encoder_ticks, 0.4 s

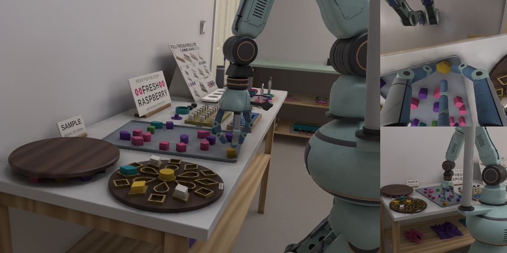R joints -32 20 138 -13 17 -13, 255 171 52, -1 0 -100, 54 84 -1, 34, tips 0 -25 147, 22 13 146, -22 13 147. Torso joints 280. Base. Camera -58 1112 365, 41 -87 -27, -89 -44 5
1689,2271,3618,1901,2240,1895,34,0,-25,147,22,13,146,-22,13,147,280,0,0,2048

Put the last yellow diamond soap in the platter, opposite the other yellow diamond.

1688,2285,3612,1889,2233,1909,34,0,-25,147,22,13,146,-22,13,147,280,0,0,2048
